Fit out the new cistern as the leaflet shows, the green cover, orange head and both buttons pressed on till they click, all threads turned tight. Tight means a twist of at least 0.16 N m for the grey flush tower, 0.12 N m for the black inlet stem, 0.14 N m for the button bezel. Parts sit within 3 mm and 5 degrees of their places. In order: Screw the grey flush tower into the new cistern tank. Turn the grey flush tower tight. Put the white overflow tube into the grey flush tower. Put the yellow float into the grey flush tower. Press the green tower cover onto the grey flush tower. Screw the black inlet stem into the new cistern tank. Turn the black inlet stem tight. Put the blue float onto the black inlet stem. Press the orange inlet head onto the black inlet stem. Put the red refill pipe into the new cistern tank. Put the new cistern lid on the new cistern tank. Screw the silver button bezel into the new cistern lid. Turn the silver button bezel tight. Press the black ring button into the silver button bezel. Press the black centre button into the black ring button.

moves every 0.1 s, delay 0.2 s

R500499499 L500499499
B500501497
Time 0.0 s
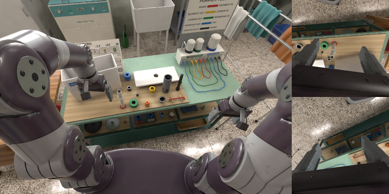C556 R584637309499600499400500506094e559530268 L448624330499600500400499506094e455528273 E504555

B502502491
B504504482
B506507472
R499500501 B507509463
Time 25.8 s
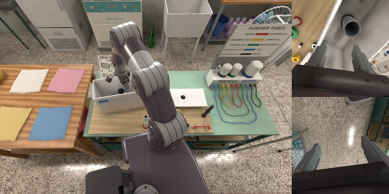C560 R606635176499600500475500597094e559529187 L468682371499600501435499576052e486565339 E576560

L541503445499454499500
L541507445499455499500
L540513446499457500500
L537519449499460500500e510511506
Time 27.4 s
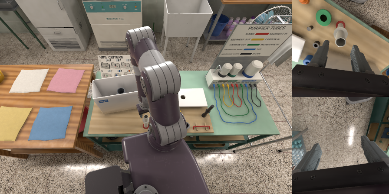C560 R606635177499600500475500597094e559528187 L500698330500600501406500465052e496571340 E576560

L501516498
L500514499
L500511499
L500506499
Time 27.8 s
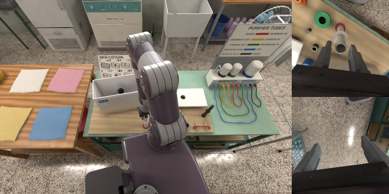C560 R606635177499600500475500597094e559528187 L500705329500600500406500465041e495579343 E576560

L501502499
hold
hold
L500499499500500500460
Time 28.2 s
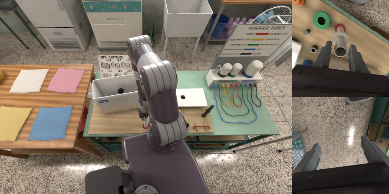C560 R606635177499600500475500597094e559528187 L501707329500600500406500465041e495581344 E576560

hold
hold
hold
hold
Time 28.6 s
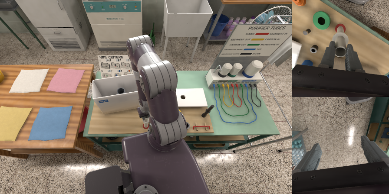C560 R606635177499600500475500597094e559528187 L501707329500600500406500465027e495581344 E576560

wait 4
L499499500
hold
hold
hold
L501489499
L500476500
L497463503
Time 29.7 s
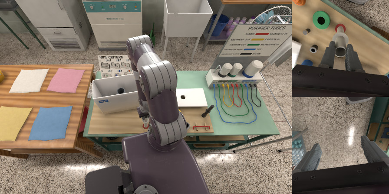C560 R606635177499600500475500597094e559528187 L500706329500600500406500465027e495579343 E576560

L494454507500499500500
L491449511
L489449514500499500500
Re500501500 L487449517500499500500e504453473
